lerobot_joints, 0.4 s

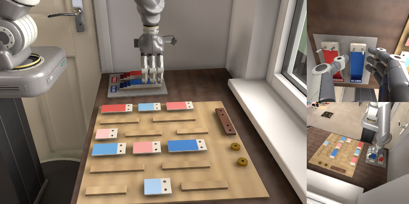R joints 2 28 28 118 -31 46 109, 488 180 64, -2 1 -100, 13 -99 -1, 51, tips 0 -38 176, 30 37 178, 0 36 178, -30 36 178. Torso joints 652. Camera 549 -877 548, -5 86 -50, 100 4 -2
{"j1.pos": 1.8, "j2.pos": 27.8, "j3.pos": 28.2, "j4.pos": 118.1, "j5.pos": -31.0, "j6.pos": 45.7, "j7.pos": 109.4, "grip.pos": 34, "thumb_x.pos": 0.0, "thumb_y.pos": -38.3, "thumb_z.pos": 175.9, "index_x.pos": 30.3, "index_y.pos": 36.8, "index_z.pos": 177.8, "middle_x.pos": 0.0, "middle_y.pos": 36.5, "middle_z.pos": 178.0, "ring_x.pos": -30.3, "ring_y.pos": 36.0, "ring_z.pos": 178.0, "t1.pos": 651.6}

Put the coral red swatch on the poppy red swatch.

{"j1.pos": 10.2, "j2.pos": 18.9, "j3.pos": 31.9, "j4.pos": 123.1, "j5.pos": -26.8, "j6.pos": 49.7, "j7.pos": 100.7, "grip.pos": 34, "thumb_x.pos": 0.0, "thumb_y.pos": -38.1, "thumb_z.pos": 175.8, "index_x.pos": 30.3, "index_y.pos": 37.4, "index_z.pos": 177.8, "middle_x.pos": 0.0, "middle_y.pos": 37.1, "middle_z.pos": 178.0, "ring_x.pos": -30.3, "ring_y.pos": 36.3, "ring_z.pos": 178.0, "t1.pos": 652.1}
